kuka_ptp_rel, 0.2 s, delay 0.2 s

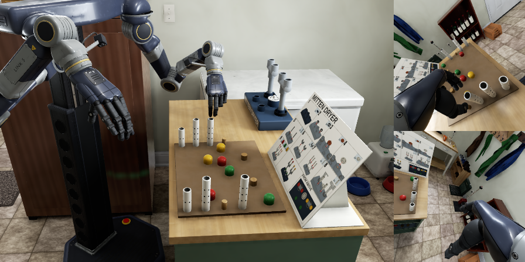R joints 70 79 -47 102 71 -100 19, 464 -362 370, 0 0 -100, 100 0 0, 96, tips 15 -12 123, 21 106 124, 4 106 125, -13 107 122, -28 104 102. L joints 67 35 -58 110 61 -95 -36, 422 218 166, 0 0 -100, -59 80 0, 40, tips 15 -19 124, 23 -75 125, 6 -74 126, -10 -40 66, -21 -39 59. Torso joints 701. Base. Camera 1016 -884 756, -45 75 -48, 86 52 1

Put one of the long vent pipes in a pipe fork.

L: GRIP(40.3)
